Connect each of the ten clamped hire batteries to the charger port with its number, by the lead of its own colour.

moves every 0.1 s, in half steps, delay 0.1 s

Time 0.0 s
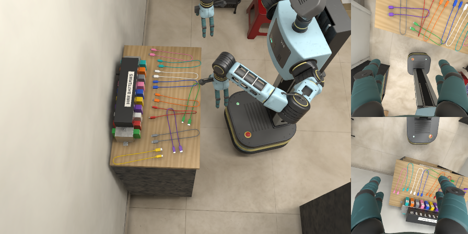C566 R532829517500600500521500402112t519434631i519566631m481566631r481434631e569789582 L543829425500600500479500598112t519566631i519434631m481434631r481566631e607788385

R502500500 L502500500
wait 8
Rt500501500i500499500m500499500r500501500
R504496500t500512500i500488500m500488500r500512500
R504492500
Rt500511499i500489499m500489499r500511499
Rt500511499i500490499m500490499r500510499
Rt500512496i500489498m500489498r500511498
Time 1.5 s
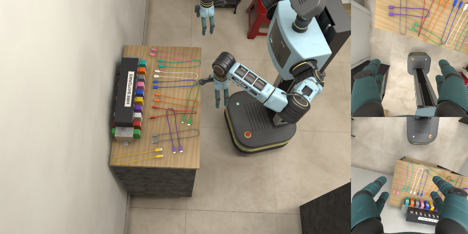C566 R532828517500600500521500402086t519450631i519552631m481552631r481448631e569788582 L543829425500600500479500598112t519566631i519434631m481434631r481566631e607788385

Rt500513489i500488492m500488492r500512492
Rt500517483i500485486m500485486r500515486
Rt500514485i500484483m500484483r500516483
Rt500510489i500487486m500487486r500513486
Rt500508494i500491490m500491490r500509490
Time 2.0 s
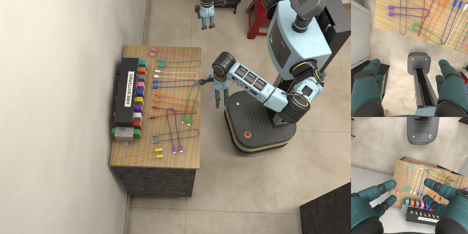C566 R532828517500600500521500402041t519473612i519530615m481530615r481470615e569788582 L543829425500600500479500598112t519566631i519434631m481434631r481566631e607788385

R504498502t500509497i500492494m500492494r500508494
Rt500510499i500491497m500491497r500509497
Rt500505500i500490499m500490499r500510499
Rt500504500i500495500m500495500r500505500
Rt500501499i500499499m500499499r500501499
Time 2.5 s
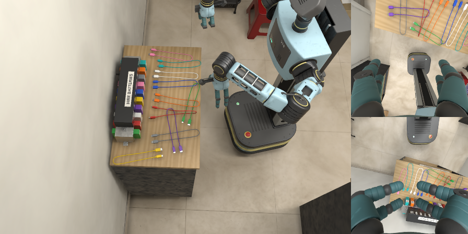C566 R532828517500600500521500402018t519483609i519518609m481518609r481482609e569788583 L543829425500600500479500598112t519566631i519434631m481434631r481566631e607788385

Rt500504498i500496498m500496498r500504498
Rt500501500i500499500m500499500r500501500
R502494500t500502499i500496498m500496498r500504498 L504494500
R502482500t500499501i500500501m500500501r500500501e498482498 L504480500e498482502
R502464500i500500501m500500501r500500501e498464498 L502462500e498464502
R504448500e498450498 L502446502e496450502
R504440500e498444498 L502440502e496446502
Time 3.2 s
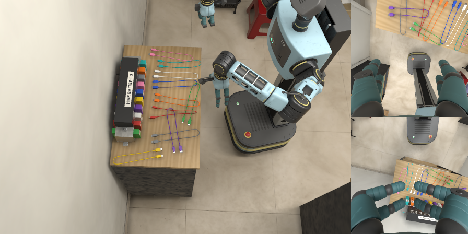C566 R532824517500600500521500402014t519485609i519516609m481516609r481484609e569784582 L543825425500600500479500598112t519566631i519434631m481434631r481566631e607783385

R504440500e498444498 L504440500e498444502
R502448500e498446498 L502450500e498446500
R502466500e498462500 L502466500e498462500
L502484500
hold
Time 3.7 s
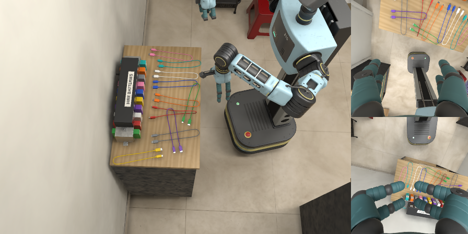C566 R533814517500600500521500402015t519485609i519516609m481516609r481484609e569774583 L543814425500600500479500598112t519566631i519434631m481434631r481566631e607773385

hold
hold
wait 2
L504502502504502500500
L506508506510504500500
L510514510522506500500e502532476
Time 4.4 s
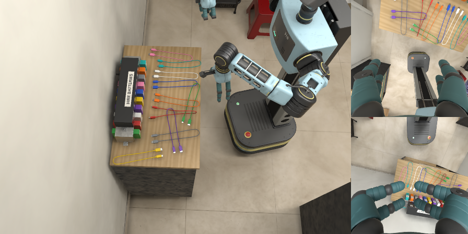C566 R533814517500600500521500402015t519485609i519516609m481516609r481484609e569774583 L543814425500600501480499598112t519566631i519434631m481434631r481566631e607774385

L514520514534508503500e507552462
L518524514546510503500e517572450
L522522508554508507500e531584443
L528516499562504511500e549598437
L532506483564498517500e571600437
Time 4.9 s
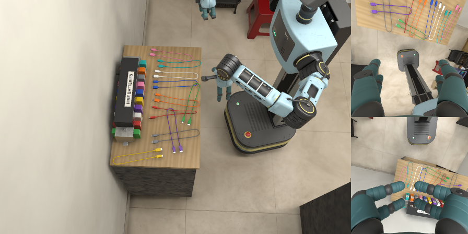C566 R532814517500600500521500402015t519485609i519516609m481516609r481484609e569774583 L546819429498595530486470594112t519566631i519434631m481434631r481566631e612789374

L539498463562490521500e595602442
L545492443555482527500e617588452
L554486425545476531500e641568465
L560482415529470533500e656538481
L566478415511468532500e658508501
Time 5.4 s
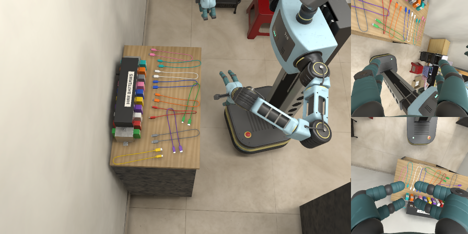C566 R532814517500600500521500402015t519485609i519516609m481516609r481484609e569774582 L554818419477573565488432572112t519566631i519434631m481434631r481566631e639806364

Re498496498 L568476425493468528500e656470519
L567476445478472524500e641432537
L561480469464480515500e621398550
L550486497450490509500e591370564
L536498525446502501500e553362569
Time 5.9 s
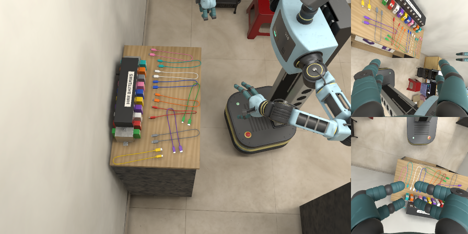C566 R533813516500600500521500402015t519485609i519516609m481516609r481484609e569774582 L567813405451571550486437576112t519566631i519434631m481434631r481566631e669792372

L525514543446510495500e523364572
L519528554448518489500e497372572
L515538558454522485500e479384570
L515544556462524485500e467404561
L515542550470522485500e465426551
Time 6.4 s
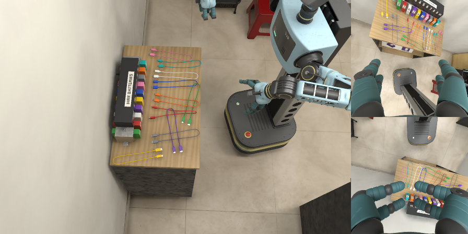C566 R532814517500600500521500402015t519485609i519516609m481516609r481484609e569774582 L572818414458588523492471595112t519566631i519434631m481434631r481566631e669765387

L515536540478518488500e467448537
L511526526486514492500e475468526
L508514512e486484512
Le494494504
L504500500500500500500
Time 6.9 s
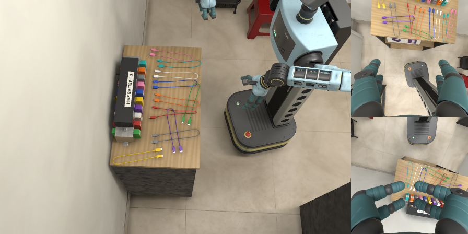C566 R532814517500600500521500402015t519485609i519516609m481516609r481484609e569774582 L574824420467593515501485599112t519566631i519434631m481434631r481566631e665757393

hold
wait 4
L502498502
L504498502
hold
hold
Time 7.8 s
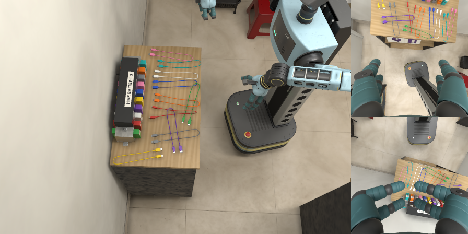C566 R533814517500600500521500402015t519485609i519516609m481516609r481484609e569774582 L574824420467593515501485599112t519566631i519434631m481434631r481566631e665757393

hold
hold
R504502494496496498500
R510510482488486494500
R521518462476474488500
R531524441460462483500
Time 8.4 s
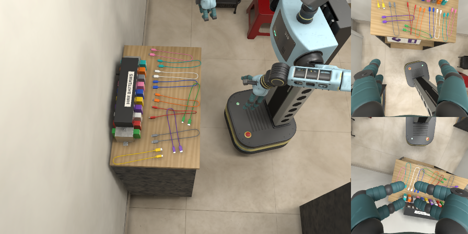C566 R534815514504600494528493404015t519485609i519516609m481516609r481484609e568775583 L575824420467593515501485599112t519566631i519434631m481434631r481566631e665757393

R540524419442450481500e486538512
R548514399424444480500e488546518
R554494383404444484500e488552520
R551466375388450490500e489562526
R536434377374464497500e491568528
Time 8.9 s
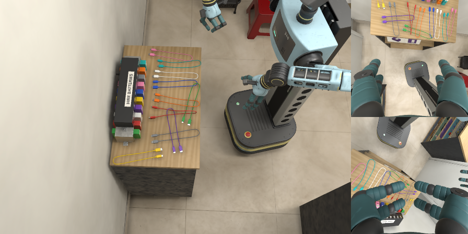C566 R544816490527581448556443440015t519485609i519516609m481516609r481484609e565785586 L574824420467593515501485599112t519566631i519434631m481434631r481566631e665757393

R510406390366484505500e497576534
R474388415364510513500e505576538
R427386451374540519500e511578538
R380406492392570522500e519578540
R341446533418596520500e527578543
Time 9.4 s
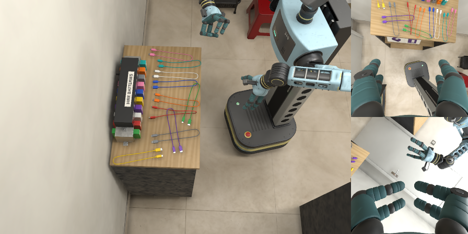C566 R536793472513509401565424502015t519485609i519516609m481516609r481484609e566800593 L574824420467593515501485599112t519566631i519434631m481434631r481566631e665757393

R316504574454614515500e535570541
R316572610494624506500e541566543 Le496500500
R337638637532620493500e547558543
R381696656566606477500e549552539
R435722665589586462500e549536537
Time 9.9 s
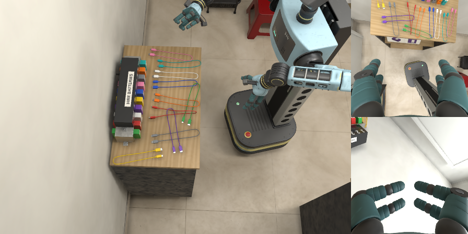C566 R498809495436504423552429453015t519485609i519516609m481516609r481484609e574813602 L574824420467593515501485599112t519566631i519434631m481434631r481566631e665758393

R484714676597568446500e545518531
R522698702595556430500e551502533
R555688735590542416500e565486539
R589674746580528406500e573478539
R619644730566512403500
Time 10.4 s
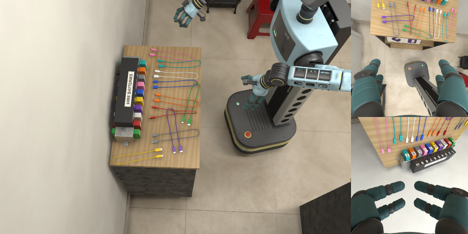C566 R502854541436573478497468405015t519485609i519516609m481516609r481484609e588813610 L574824420467593515501485599112t519566631i519434631m481434631r481566631e665757393

R636604695550500407500
R637566655536492417500
R626536617523490428500e544466513
R606516584513490442500e532468509 Le498498498
R581504556507492456500e520474502
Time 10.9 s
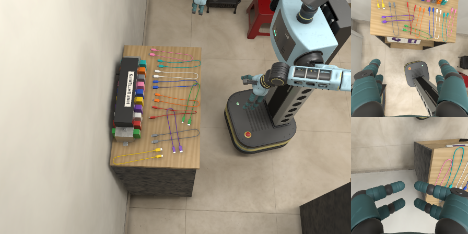C566 R529869574487599499492498400015t519485609i519516609m481516609r481484609e601805615 L574824420467593515501485599112t519566631i519434631m481434631r481566631e665757393

R553500533503494470500
R528498517
hold
hold
R502498500
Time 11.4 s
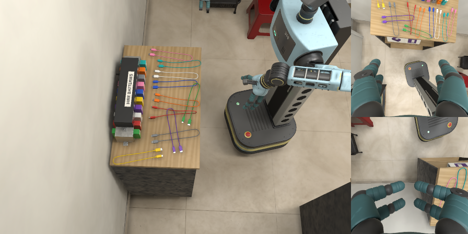C566 R536870578500600500494500400015t519485609i519516609m481516609r481484609e603803615 L574824420467593514501485599112t519566631i519434631m481434631r481566631e665758393

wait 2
B501501500
B505506500
B510514500
B516521500
B522528501
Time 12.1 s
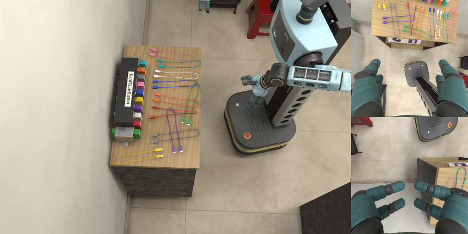C566 R535870575500600499494499400015t519485609i519516609m481516609r481484609e600803609 L573824417467593514501485599112t519566631i519434631m481434631r481566631e662758387

B527534501
B531540501
B535544501
B538548501
B540551501
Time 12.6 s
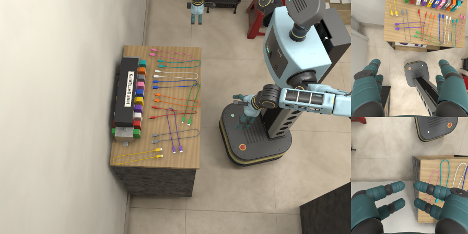C566 R522869549500600500494499400015t519485609i519516609m481516609r481484609e587803583 L561824392467593514500485599112t519566631i519434631m481434631r481566631e650758361

B541553501
B541553501
B541553501
B540551501
B538549501
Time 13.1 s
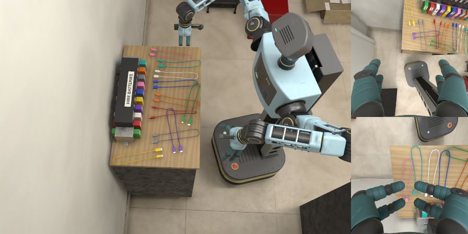C566 R506869515500600500495500400015t519485609i519516609m481516609r481484609e570803549 L545824358467593514500485599112t519566631i519434631m481434631r481566631e635758328

B536545501
B532541500
B528536500
B523530501
B518523501
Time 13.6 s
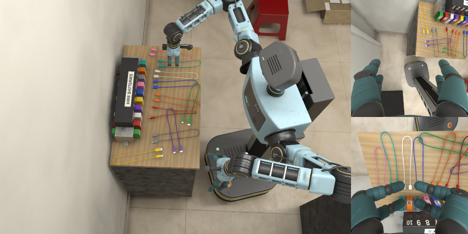C566 R493869488500600500495500400015t519485609i519516609m481516609r481484609e558803525 L533825331467593514500485599112t519566631i519434631m481434631r481566631e623758303

B513516500
B507509500
hold
hold
hold
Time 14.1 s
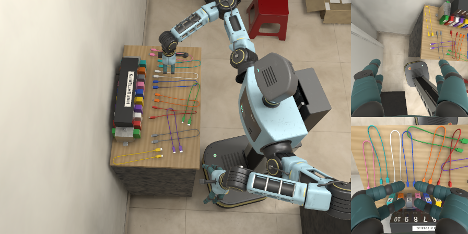C566 R490869481500600500495500400015t519485609i519516609m481516609r481484609e556803519 L530824324467593514500485599112t519566631i519434631m481434631r481566631e621758298

hold
hold
hold
hold
hold
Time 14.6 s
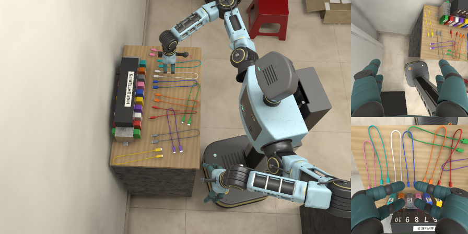C566 R490870482500600500495500400015t519485609i519516609m481516609r481484609e556803519 L529824324467593514500485599112t519566631i519434631m481434631r481566631e621758298

hold
hold
hold
R494506486
R489516468t500498500i500501500m500501500r500499500
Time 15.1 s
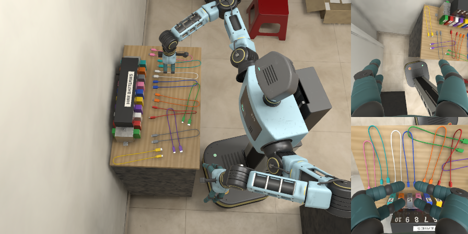C566 R489870481500600500495500400015t519485609i519516609m481516609r481484609e555804519 L530824324467593514500485599112t519566631i519434631m481434631r481566631e621758298

R475530443500498500500
R464542421500494500500
R454552403500490500500i500501500m500501500r500499500
R450558395500486500500
R450560389500484502500
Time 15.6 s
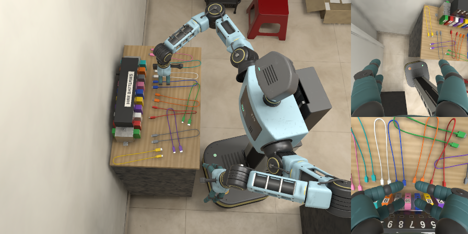C566 R481879465501600500500500400018t519483609i519517609m481517609r481483609e540819513 L530824324467593514500485599112t519566631i519434631m481434631r481566631e621758298

R450560387500482502500
R450558387500482502500
R450558389500482502500
R450558393500484502500
R454554401500486504500
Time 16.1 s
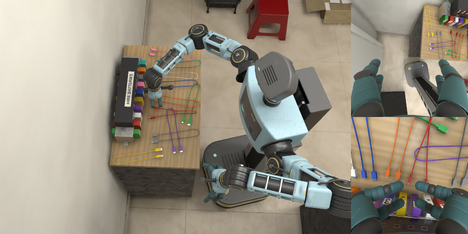C566 R470892441501600500513500401018t519483609i519517609m481517609r481483609e523834495 L530824324467593514500485599112t519566631i519434631m481434631r481566631e621758298

R464542419500490504500
R473530441
R485516468500496502500
R494508486500498502500
hold
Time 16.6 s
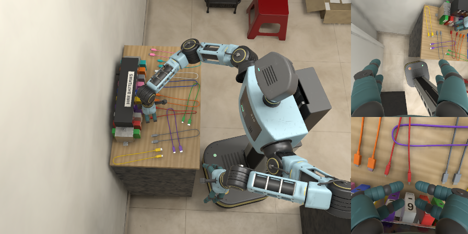C566 R464899429501600500518500402018t519483609i519517609m481517609r481483609e518839483 L530824324467593514500485599112t519566631i519434631m481434631r481566631e621758298

hold
hold
R510506498t500502499i500497499m500497499r500503499
R522514496500502500500t500505497i500492496m500492496r500508496
R536528495t500502499i500496498m500496498r500504498e510506512
R544540493500504500500t500505497i500492495m500492495r500508495
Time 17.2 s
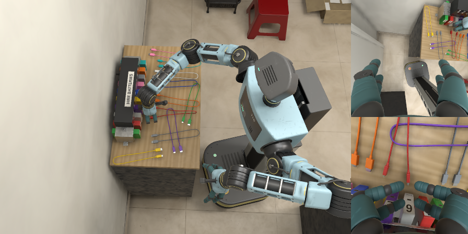C566 R466900429500600500518500402011t519486607i519513607m481513607r481487607e519840484 L530824324467593514500485599112t519566631i519434631m481434631r481566631e621758298

R538544493t500499502i500502502m500502502r500498502
R526542495
R514536498498502500500
R504526500
R502516502
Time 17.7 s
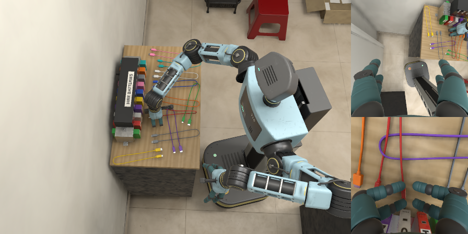C566 R472909427500600500516500401012t519486609i519513609m481513609r481487609e521842485 L530824324467593514500485599112t519566631i519434631m481434631r481566631e621758298

hold
R502502500
R502500500502500500500
R502500504506500502500
R500500508512500502500r500499501
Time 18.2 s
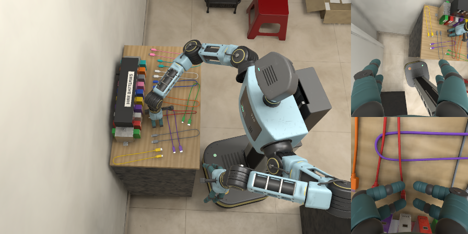C566 R472911428500600500515500401012t519485609i519514609m481514609r481486609e521843485 L530824324467593514500485599112t519566631i519434631m481434631r481566631e621758298

R500502512522500504500
R500502512532500505500r500498501
R500504510534500507500
R500506508532500505500
R500508506
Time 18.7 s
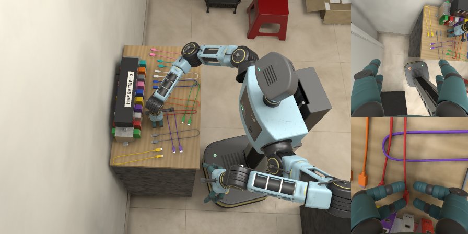C566 R471911430497598519515519403012t519485609i519514609m481514609r481485609e518843479 L530824324467593514500485599112t519566631i519434631m481434631r481566631e621758298

R502510502506500502500
R502510500492500500500
R502510498482500498500r500501501
R502506500476500496500r500502501
R502506500474500495500r500502500
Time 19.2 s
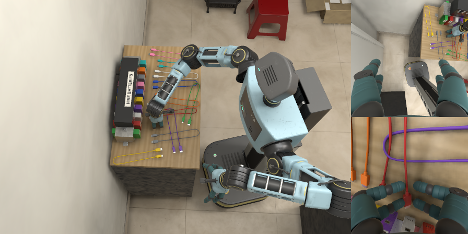C566 R471913430497598518515519403012t519485609i519514609m481514609r481484610e519844480 L530824324467593514500485599112t519566631i519434631m481434631r481566631e621758298

R502504500472500495500
R500502498472500495500
R500502500480500498500m500501500
hold
R502500500r500502499
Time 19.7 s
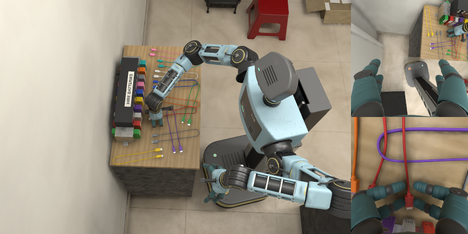C566 R471914430499600501515501401012t519485609i519514609m481515609r481485610e522844485 L530824324467593514500485599112t519566631i519434631m481434631r481566631e621758298

hold
hold
Rr500501499
hold
R502502500
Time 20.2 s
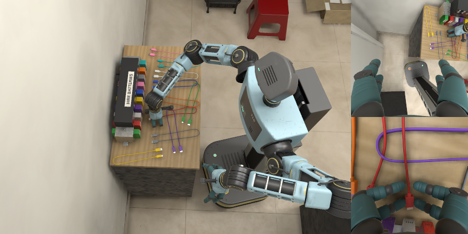C566 R471914430499600500515500401012t519485609i519514609m481515609r481486609e522844485 L530824324467593514500485599112t519566631i519434631m481434631r481566631e621758298

R502506500m500499501
R502508500
R502508500
hold
hold
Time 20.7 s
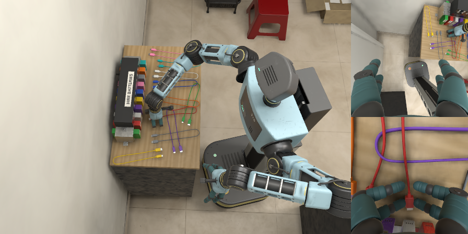C566 R471915430499600500515500401012t519485609i519514609m481515609r481485609e522844485 L530824324467593514500485599112t519566631i519434631m481434631r481566631e621758298

hold
Ri500501501
R502508502t500505501i500496501
Rr500500501
Rt500505500i500495500
Rt500505500i500495500
Rt500505500i500495500
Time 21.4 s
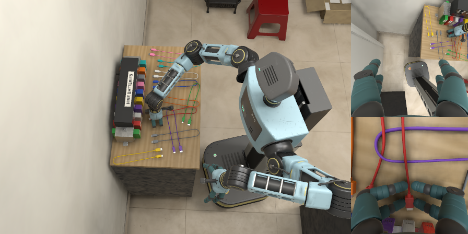C566 R471915429499600500515500401002t519491609i519509609m481515609r481485609e522844485 L530824324467593514500485599112t519566631i519434631m481434631r481566631e621758298

Rt500505500i500495500
Rt500505500
Rt500501500i500499500m500499500r500501500
Rt500502498i500496498m500496498r500504498
Rt500503497i500494496m500493496r500507496
Rt500504497i500493495m500493496r500507496
hold
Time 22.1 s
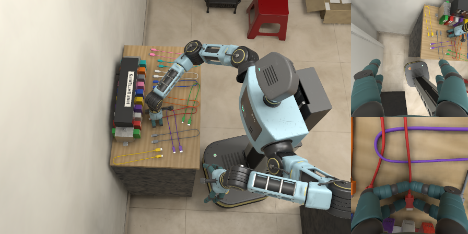C566 R471915429499600500515500401000t519494608i519507608m481513608r481486608e522844485 L530824324467593514500485599112t519566631i519434631m481434631r481566631e621758298

Ri500493496
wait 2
R502500502t500505496i500492494m500492495r500508495
R502492502i500491494m500491495r500509495
R502478502t500506496
R502468502
R502464500
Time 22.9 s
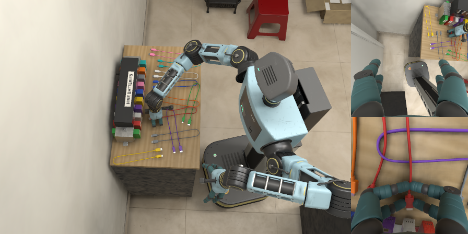C566 R471912430499600500515500401000t519494608i519507608m481513608r481486608e522843486 L530824324467593514500485599112t519566631i519434631m481434631r481566631e621758298

R502470500
R502480500
hold
hold
hold
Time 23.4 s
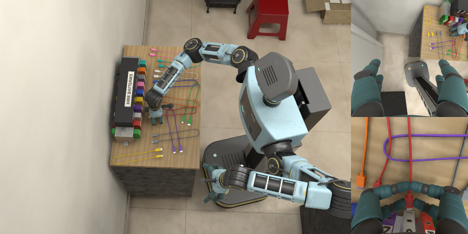C566 R471908430499600500515500401000t519494608i519507608m481513609r481486609e521842487 L530824324467593514500485599112t519566631i519434631m481434631r481566631e621758298

hold
R508494490500494500500
R514486476500488500500
R525478458500470500500
R533472447500454500500
R539468437500436500500
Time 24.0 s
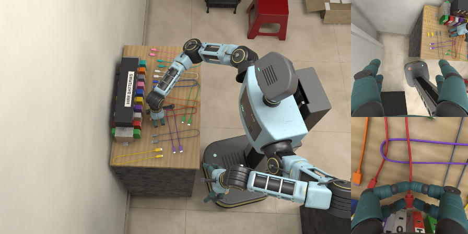C566 R474905424499600500530500405000t519494608i519507608m481513609r481486609e520842485 L530824324467593514500485599112t519566631i519434631m481434631r481566631e621758298

R541466437500426498500
R543466437500418498500
R545470441500414498500e479486474
R551476449500412500500
R557484459500412500500
